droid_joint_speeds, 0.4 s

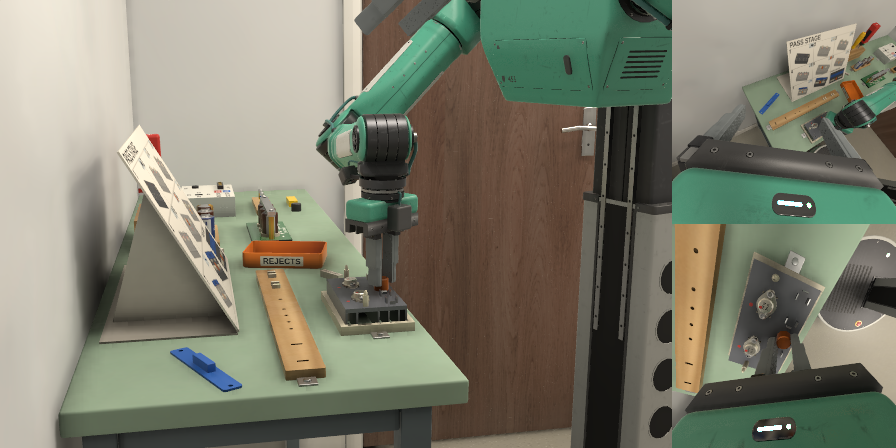R joints 45 7 -71 92 -136 100 146, 482 66 59, 0 0 -100, -96 -29 0, 21. L joints 44 55 -18 108 -90 79 -18, 612 310 422, 45 -61 -65, -80 -60 0, 110. Torso joints 801. Base. Camera 1067 1077 388, -44 -87 -21, -89 45 -1

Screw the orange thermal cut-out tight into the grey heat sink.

[0.01, 0.00, 0.01, 0.01, 0.00, 0.01, 0.02, 0.85, 0.00, 0.00, 0.00, 0.00, 0.00, 0.00, 0.00, 0.00, 0.000, 0.000, 0.000, 0.000]
